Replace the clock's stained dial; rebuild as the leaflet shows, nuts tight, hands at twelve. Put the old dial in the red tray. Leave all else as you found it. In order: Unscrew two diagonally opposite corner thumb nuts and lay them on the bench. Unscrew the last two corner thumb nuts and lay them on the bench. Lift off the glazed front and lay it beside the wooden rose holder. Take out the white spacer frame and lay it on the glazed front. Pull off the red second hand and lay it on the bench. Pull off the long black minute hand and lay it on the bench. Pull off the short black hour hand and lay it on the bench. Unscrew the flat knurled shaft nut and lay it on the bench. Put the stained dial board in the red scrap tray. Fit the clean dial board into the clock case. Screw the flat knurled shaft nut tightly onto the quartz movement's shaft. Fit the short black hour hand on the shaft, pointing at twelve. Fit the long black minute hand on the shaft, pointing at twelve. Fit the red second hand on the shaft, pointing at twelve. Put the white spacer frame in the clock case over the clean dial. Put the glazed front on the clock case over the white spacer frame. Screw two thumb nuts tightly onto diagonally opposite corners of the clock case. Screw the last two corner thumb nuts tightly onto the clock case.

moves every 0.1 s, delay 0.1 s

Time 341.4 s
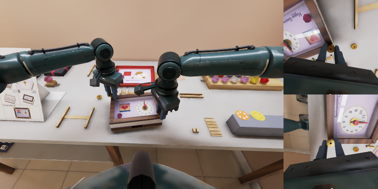C545 R518600320500600499471501596024e590533304 L467599346500600500416500554026e407542301 E500544

hold
hold
L500500500500500500500
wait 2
R500500500500477500500 L500500500500477500500
R500500500500454500500 L500500500500454500500
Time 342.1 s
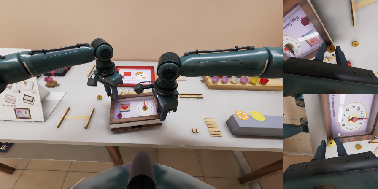C545 R518600320500600500471500596030e590533303 L467599346500600500416500554030e407542301 E500544

R500500500500445500500e500500500 L500500500500445500500e499499501
R500500500500445500500 L500500500500444500500
R500500500500444500500 L500500500500444500500
R500500500500444499500 L500501500500444500500e501499501
R500500500500444499500e500498500 L500500500500444500500
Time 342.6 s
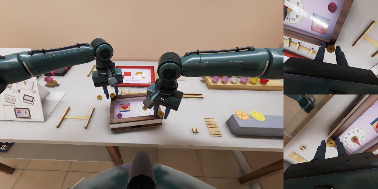C545 R518600320500600500407500536030e591534303 L467599346500600500406500466030e406542301 E500544

R500500500500444499500 L500499500500445500500
R500500500500444500500 L500500500500445500500
R500500500499444500500 L500501500500444500500
R500500500499445499500e500500500 L500500500500444500500e501499499
R500500500500445499500 L500500500500444500500
